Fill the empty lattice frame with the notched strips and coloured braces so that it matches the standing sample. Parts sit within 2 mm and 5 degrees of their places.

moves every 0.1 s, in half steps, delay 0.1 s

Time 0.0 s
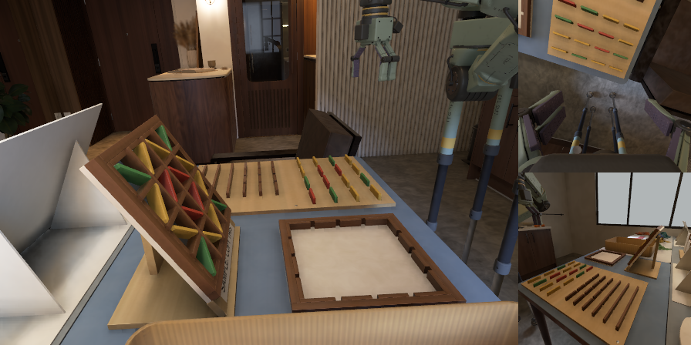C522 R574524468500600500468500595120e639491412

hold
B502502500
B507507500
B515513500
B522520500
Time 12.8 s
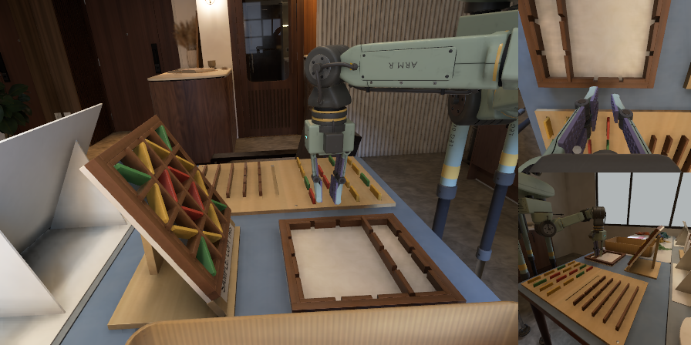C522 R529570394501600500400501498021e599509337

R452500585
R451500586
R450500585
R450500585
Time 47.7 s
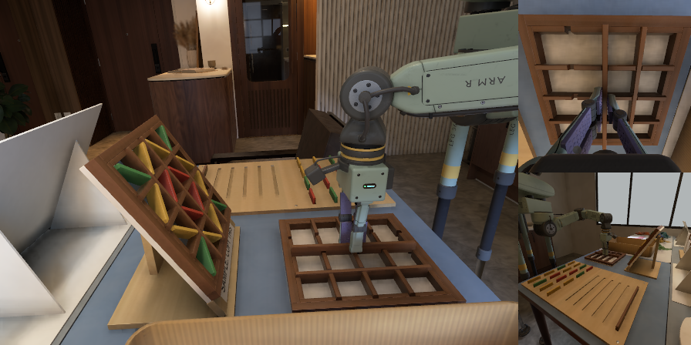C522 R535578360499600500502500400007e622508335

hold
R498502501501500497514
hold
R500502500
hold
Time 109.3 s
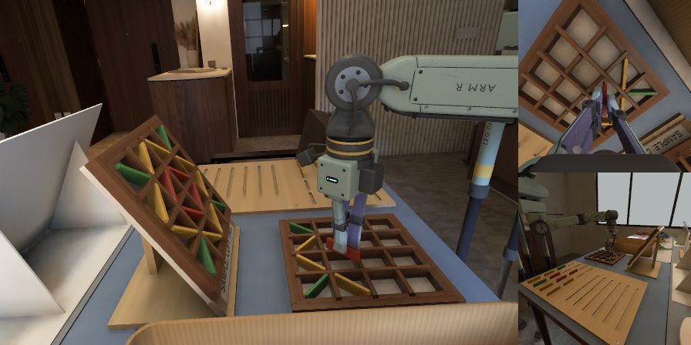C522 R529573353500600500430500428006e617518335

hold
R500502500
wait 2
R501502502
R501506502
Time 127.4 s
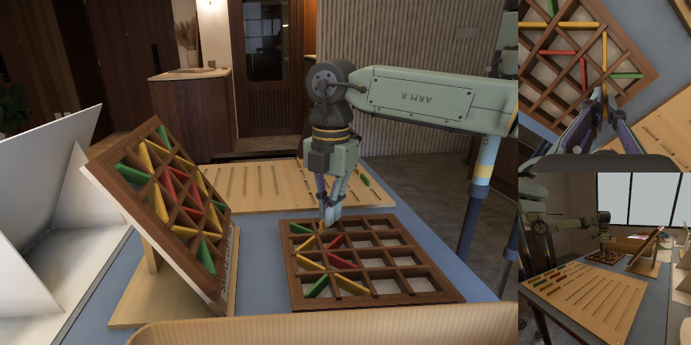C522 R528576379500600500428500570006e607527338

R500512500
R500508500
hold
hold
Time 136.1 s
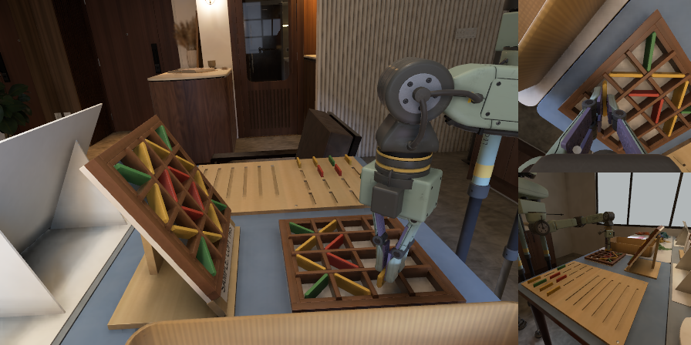C522 R542575341500600500428500569006e631524331

R500502500499502498500
R500504500
R500508500
R501510502
R501512502
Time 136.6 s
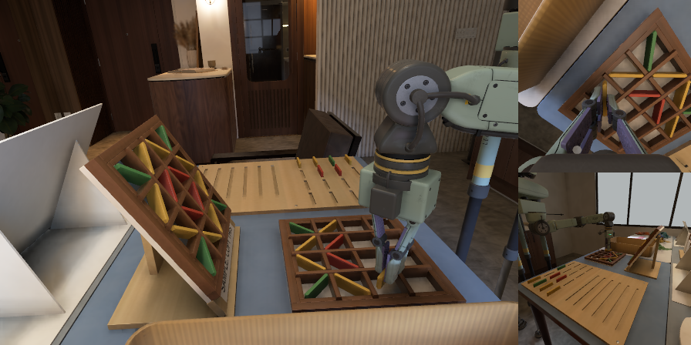C522 R542575341501600500428501570006e631524331

R500512500
R500512500
R498510501
hold
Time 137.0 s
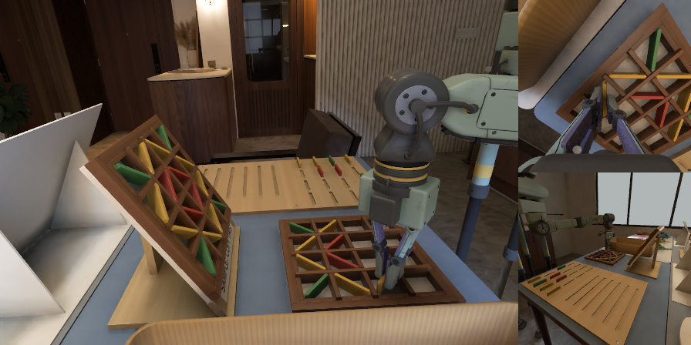C522 R542578341501600500428501570006e631526331

hold
R500500500
hold
R500500500501500502515
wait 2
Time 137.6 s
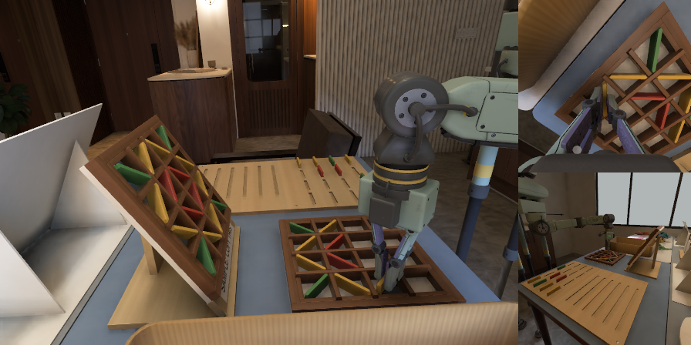C522 R542578341500600500428500570010e631526331

hold
hold
hold
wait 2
R500488500
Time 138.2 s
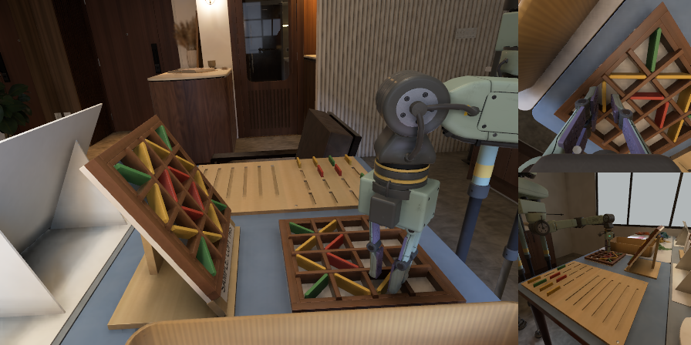C522 R542578341500600500428500570021e631526331

R501474502
R500468516498494501500
R498470533500486500500
R497478559500482500500
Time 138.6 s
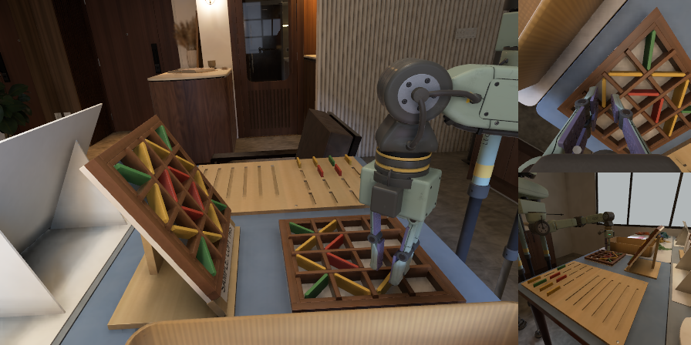C522 R542574342500600500427500568021e631524331

R497486583499482498500
R499494602499482498500
R498498612502482499500
R497500615503482501500
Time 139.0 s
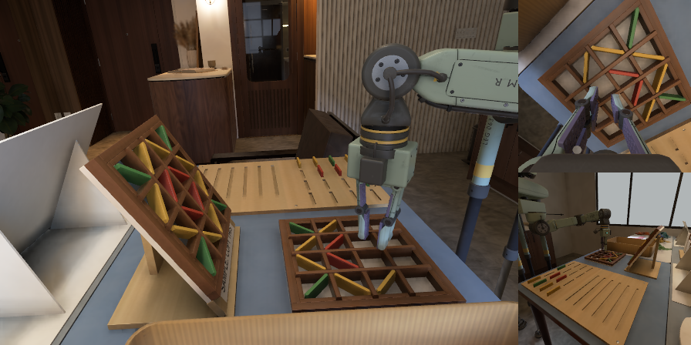C522 R542570358500600499419501558021e627520332

R497500615500482500500
R496500616500484500500
R496500613502484499500
R499500614503482501500
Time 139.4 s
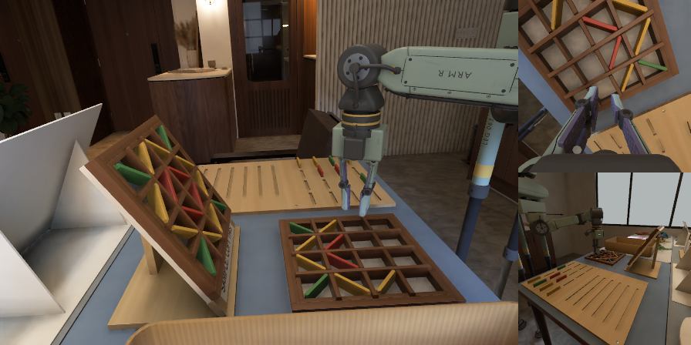C522 R541570383500600499412501547021e616517335

R497500615503482501500
R497500615502482499500
R498502617502482499500
R496500613501482502500
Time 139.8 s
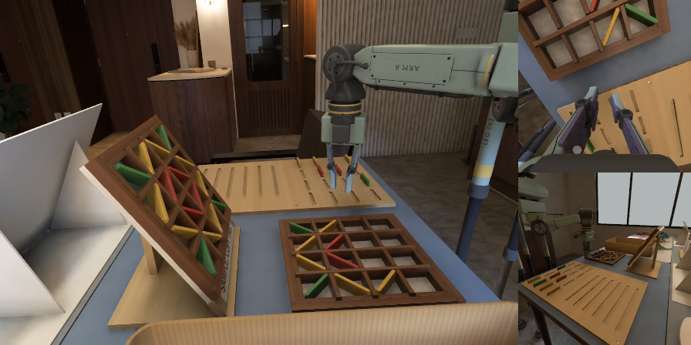C522 R541570408501600500406501535021e602514342

R496498613501482502500
R496500613500484500500
R497502610502484499500
R499504602503482501500
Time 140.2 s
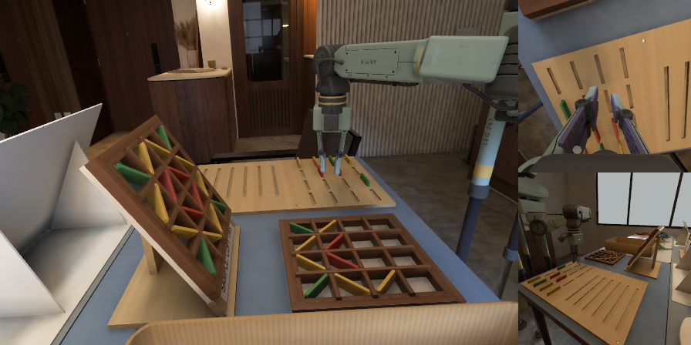C522 R540570433500600499402501522021e586510356

R498506592501482502500e447500563
R498512573501484502500
R498518557503482501500
R500520535502482499500
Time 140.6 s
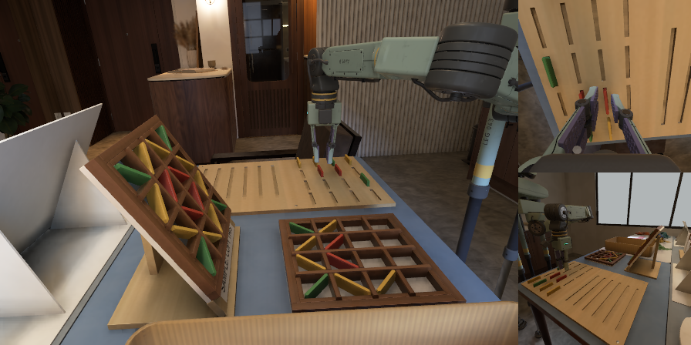C522 R540572453500600499400500509021e574509370

R500520521500486500500
R500516507501492502500
R499510503
hold
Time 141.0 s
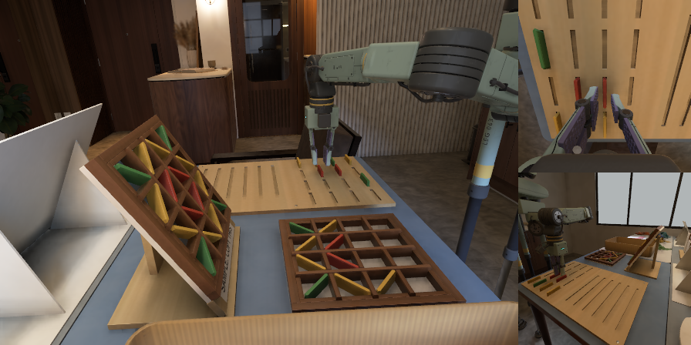C522 R539576458500600500400500499021e571510374

R500500500500500500500
hold
hold
R500514500
R500528500
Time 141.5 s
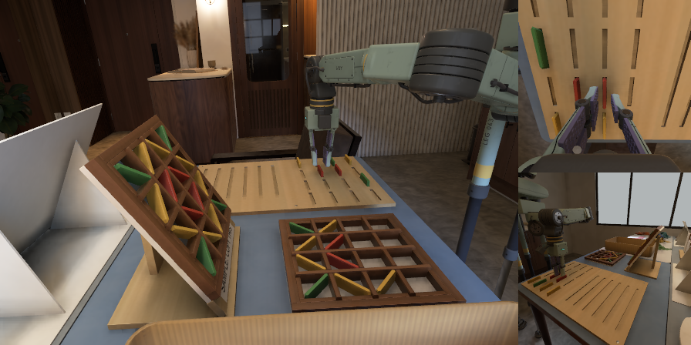C522 R539577458500600500400500498021e571510373

R502528499
R502516499500500500479
R500508500
R500506500
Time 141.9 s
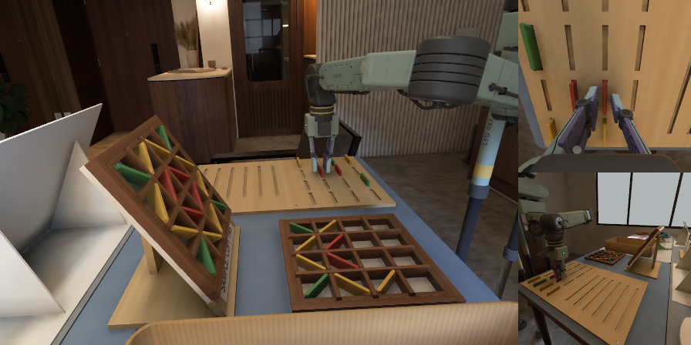C522 R540582458500600500400500498020e570512373

hold
R500500500
hold
hold
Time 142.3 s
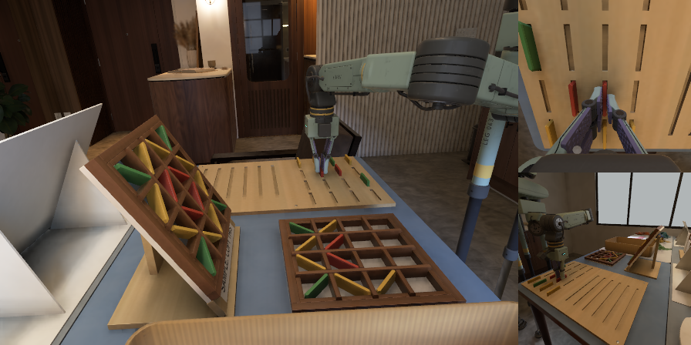C522 R540582458500600500400500498006e570513373

R500476500
R501452497
R500442484500508500500
R500448468500516500500
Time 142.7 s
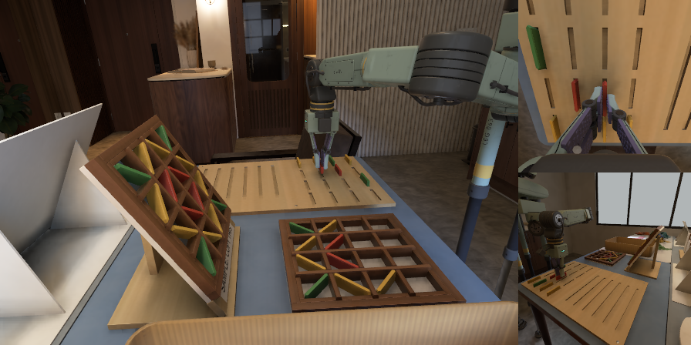C522 R540577458500600500400500498006e571510373

R500462440499518498500
R502476416499520498500
R504490399500520500500
R503498390500520500500
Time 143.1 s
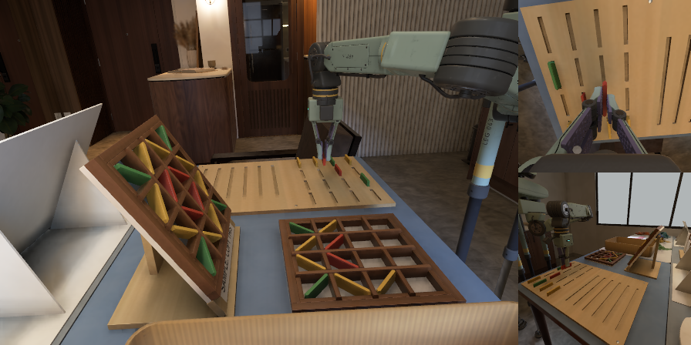C522 R540568443500600500401500513006e582509360

R502500388499518498500
R501500386499518498500
R503500390497518499500
R503500385498520501500
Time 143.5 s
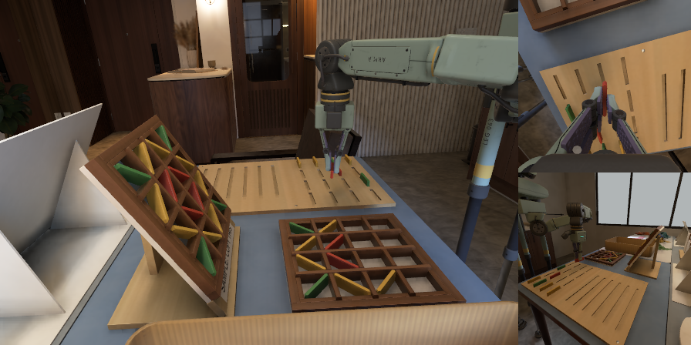C522 R540568422500600501403500525006e593512349

R502500388500520500500
R501502386499520498500
R501502386497520499500
R501500386498518501500
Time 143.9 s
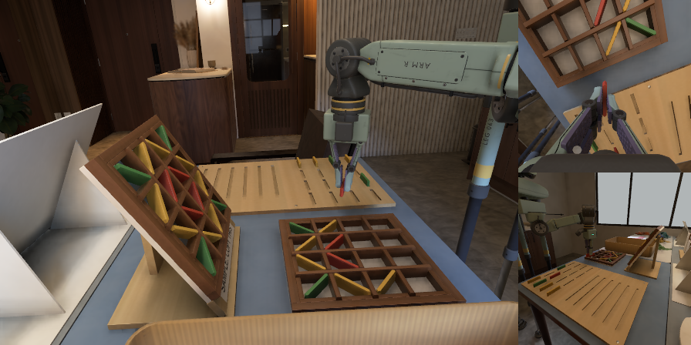C522 R541568397501600501408500540006e609516339

R503498385498518501500
R504500387500520500500
R501504395499520498500
R501508409497518499500
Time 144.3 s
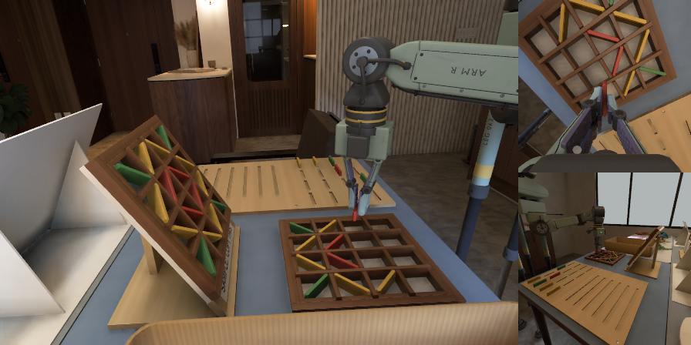C522 R541568373500600501415500552006e622519333

R501514426498518501500
R502518443498520501500
R500518465498518501500
R499516482498516501500
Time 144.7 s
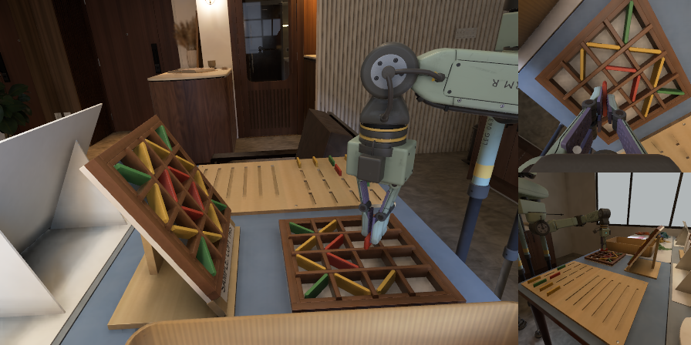C522 R542571355500600500424500565006e628523331

R499514494
R501512497
R500508500500500500500
R500506500
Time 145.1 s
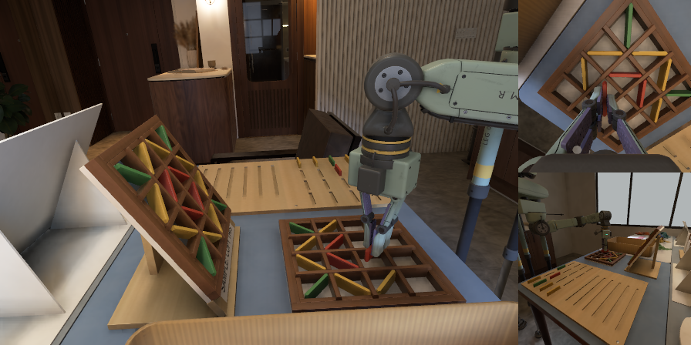C522 R542574354500600500428500569006e628524331

hold
R500500500
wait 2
R500502500
R500504500
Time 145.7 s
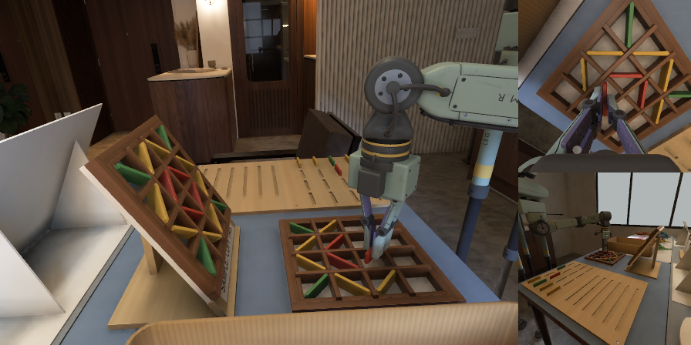C522 R542574354500600500428500569006e628524331

R500508500
R500510500
R500512500
R500512500
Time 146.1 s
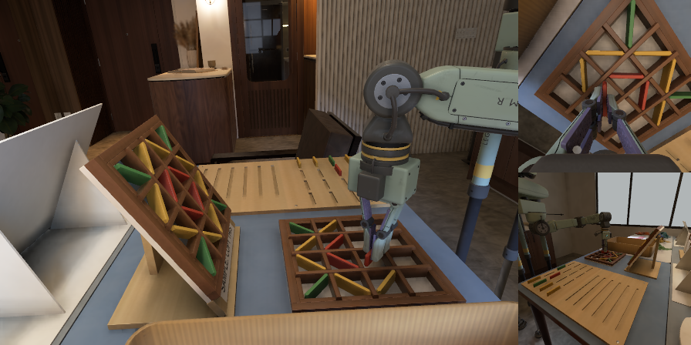C522 R542576354500600500428500569006e628525331

R500510500
R500508500
hold
hold
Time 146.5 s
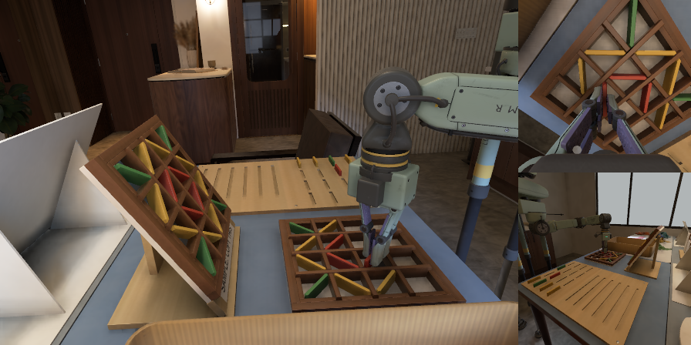C522 R542578354500600500428500569006e629526331

hold
R500500500502500499515
hold
hold
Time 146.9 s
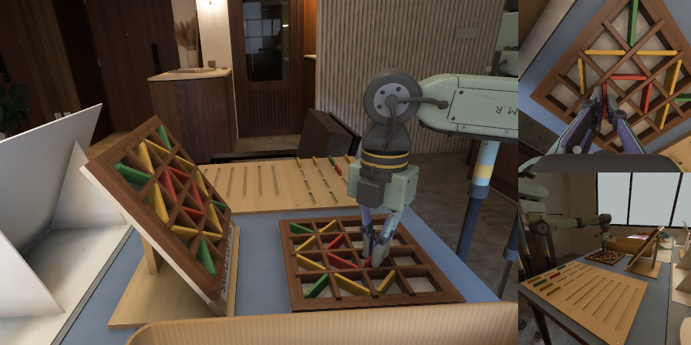C522 R542578353500600500428500569009e629526331

hold
hold
hold
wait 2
R500488500
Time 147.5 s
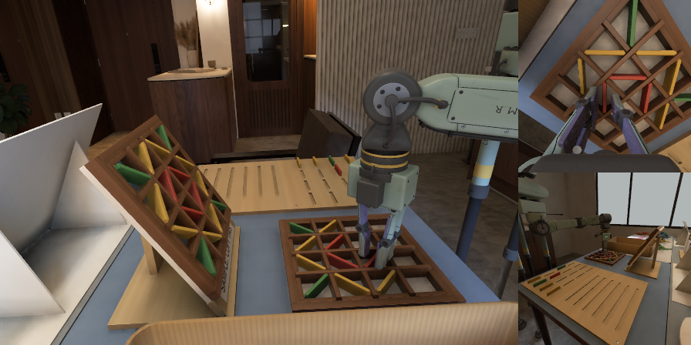C522 R542578354500600500428500569021e628526331

R501474502
R502468515500494500500
R504470535500486500500
R506478561500482500500
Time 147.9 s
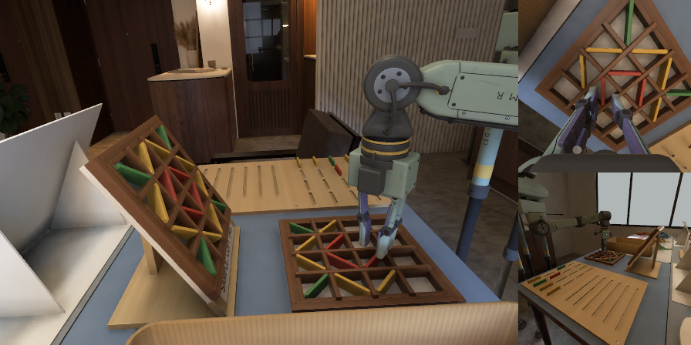C522 R542573356500600500426500567021e628524331

R508486581500482500500
R509494592500484500500
R510498596500484500500
R511500598500482500500
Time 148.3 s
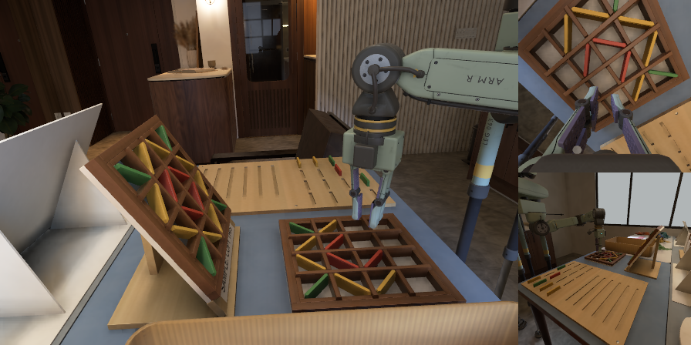C522 R544571373500600500418500557021e625521332

R510500596502482499500
R511500598502482499500
R511500598502482499500e448494518
R510500596502482499500
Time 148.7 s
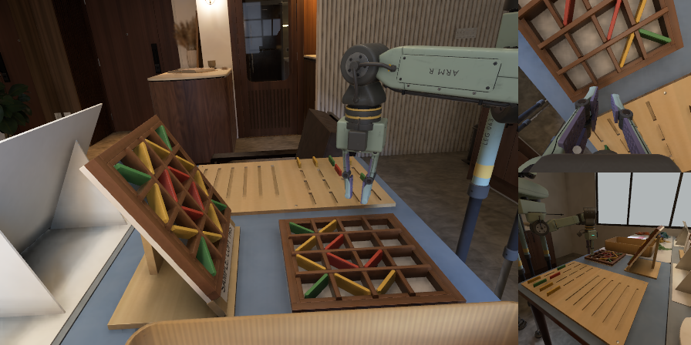C522 R546570395500600499411500545021e616517336

R510500596502484499500
R509502599500484500500
R510500596500482500500
R510500596503482501500
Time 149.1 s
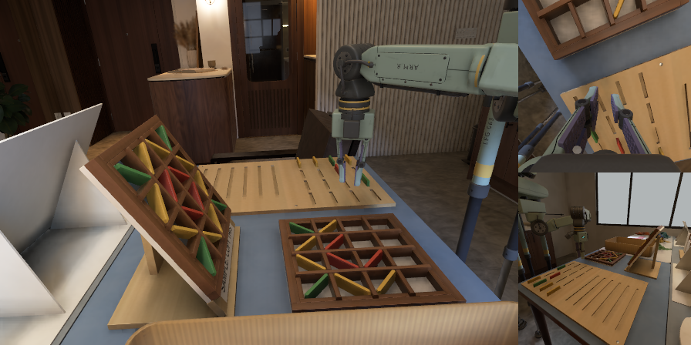C522 R548571416501600499406501533021e603515342

R509500599503482501500
R510500596500482500500
R511500598500482500500
R510502593503484501500
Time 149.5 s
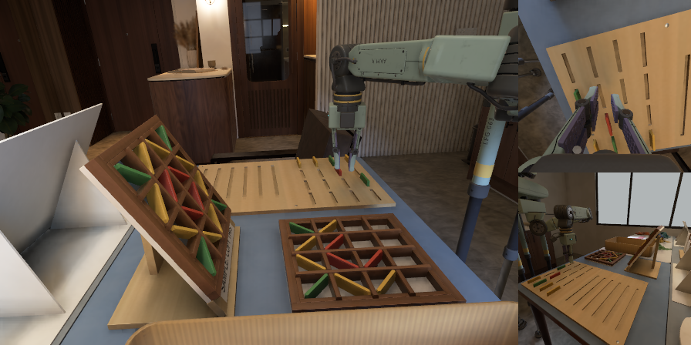C522 R550571437500600499402501520021e588510353

R509506592503484501500
R506512575500482500500
R505518557500482500500
R503520533503484501500
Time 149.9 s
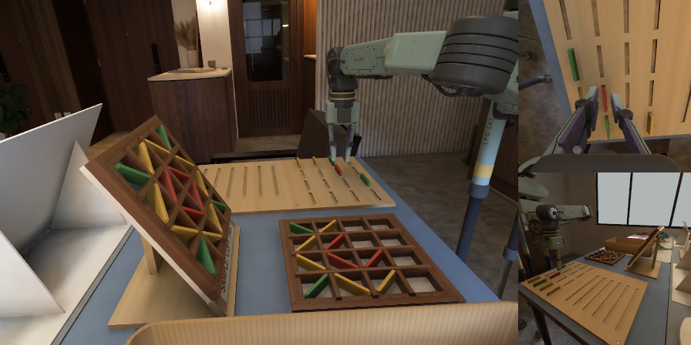C522 R552573455500600499400501507021e576507367

R501520518503486501500
R501516509500490500500
R501510502500496500500
hold
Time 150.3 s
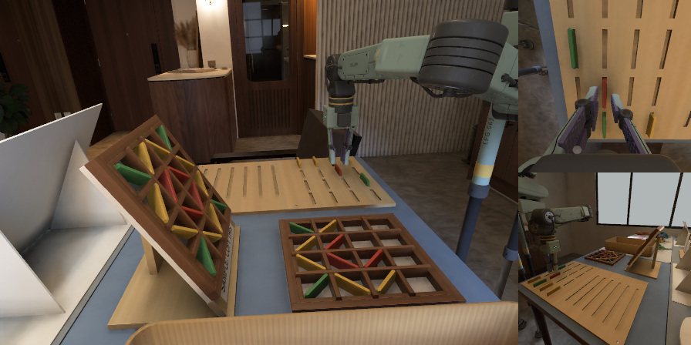C522 R552577459500600500400500498021e573508371

hold
hold
R500514500
R500528500
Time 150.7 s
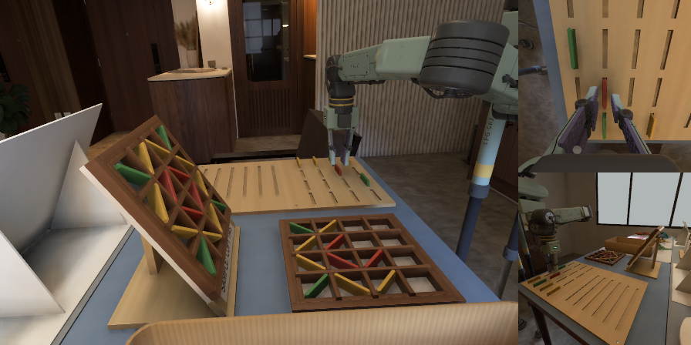C522 R552577458500600500400500498021e573508371

R501526502
R501516502500500500479
R500508500
hold
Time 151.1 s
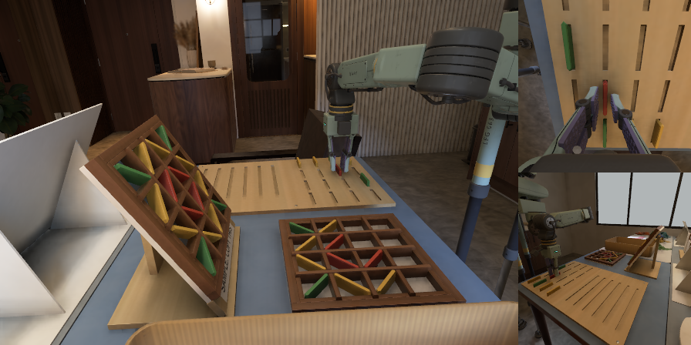C522 R553582458500600500400500498017e572510371

R500502500
hold
hold
R500476500
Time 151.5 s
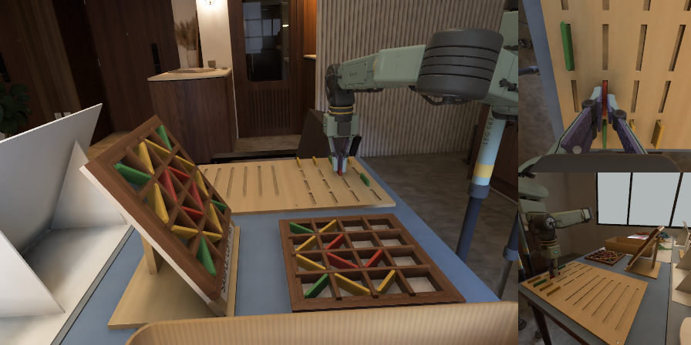C522 R553582458500600500400500498006e572510371

R499452498
R497442483500492500500
R494448466500482500500
R493460440500478500500
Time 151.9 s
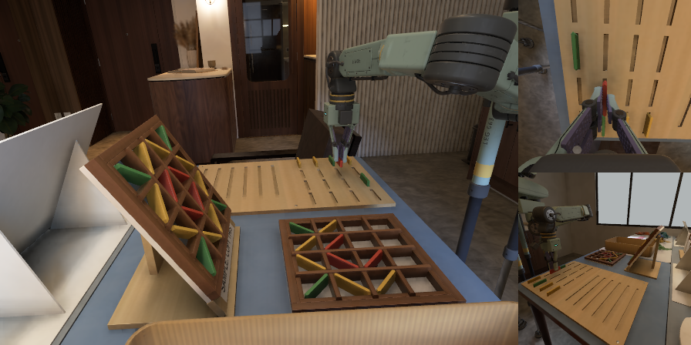C522 R552573456500600500400500494006e574507369

R491476420500480500500
R488490400499480498500
R487498390499478498500
R487500385500478500500
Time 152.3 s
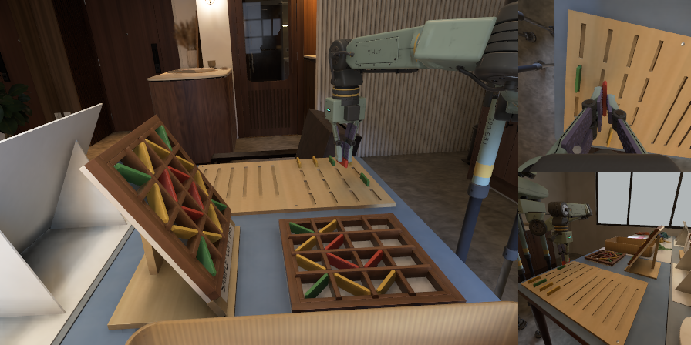C522 R550568438500600501402500478006e586504357

R486500388498478501500
R486500388497478499500
R487500390499480498500
R487500385500478500500
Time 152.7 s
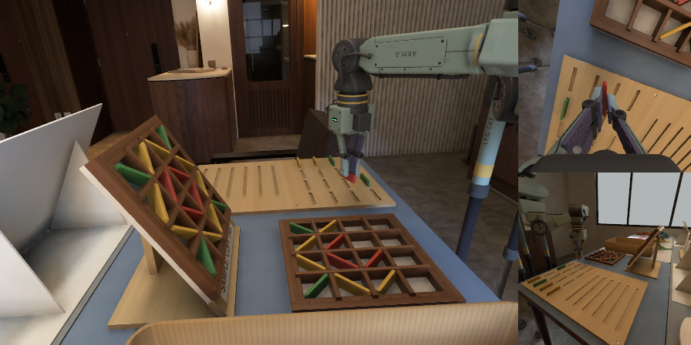C522 R547568413500600501407500462006e602506344

R486500388498478501500
R485500386497478499500
R487502390497480499500
R487504399498480501500
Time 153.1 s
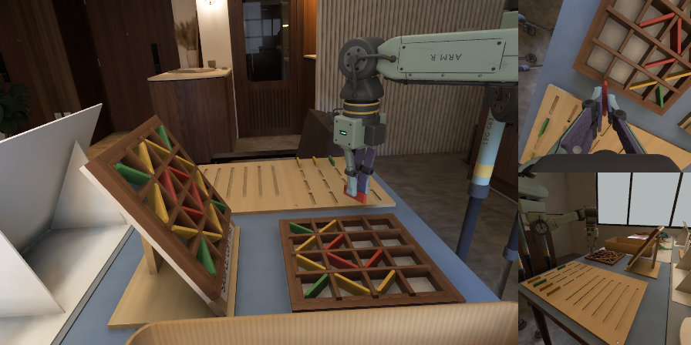C522 R544568389501600501415501448006e617509337

R489508409498478501500
R492512426500478500500
R492516442500480500500
R495518464498482501500
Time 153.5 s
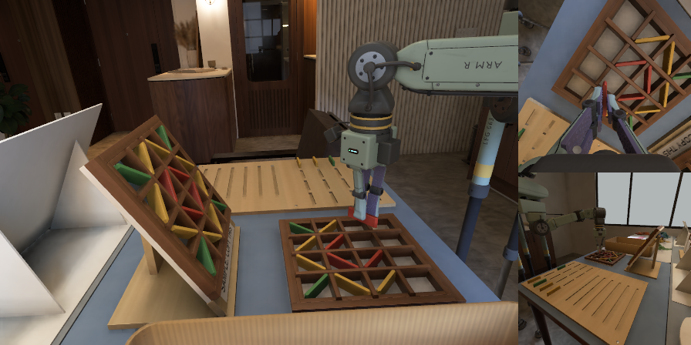C522 R542570370500600501424501435006e624511334

R496518481498484501500
R498514492498490501500
R499510498
R501508502
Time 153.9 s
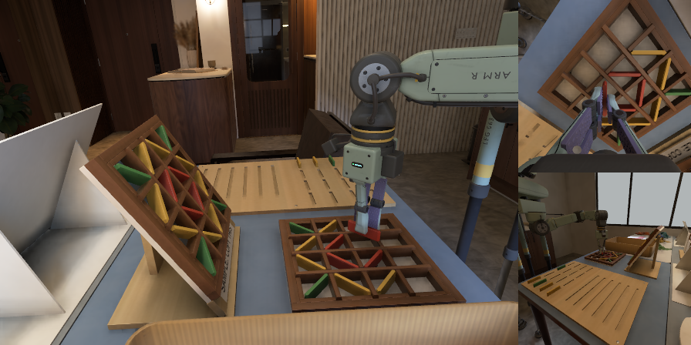C522 R541573366500600500430500428006e626512334

hold
R500502500
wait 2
R500502500
R501506502502498499500
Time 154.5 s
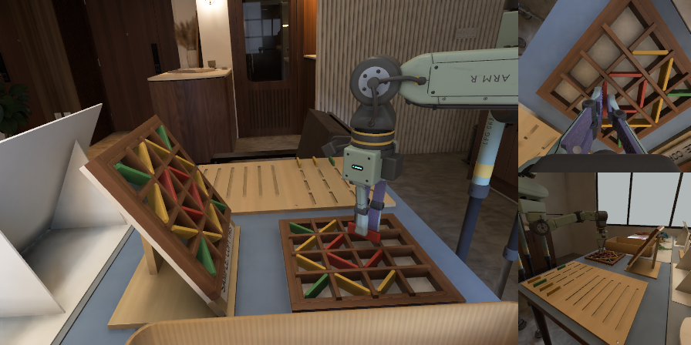C522 R541574367500600500430500428006e626513334

R501508502
R500510500500500500500
R500512500
R500512500
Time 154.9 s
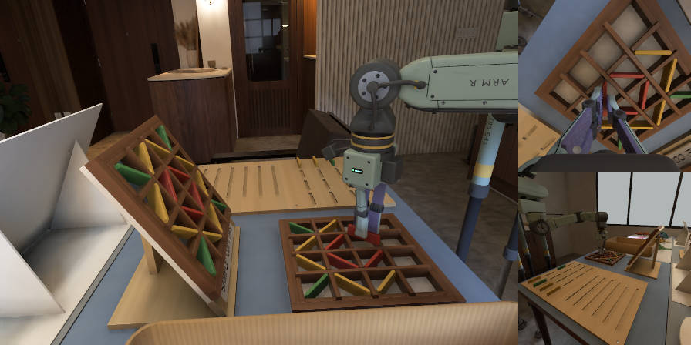C522 R541576367500600501431501428006e626513334

R500512500
R500508500
R500504500
hold
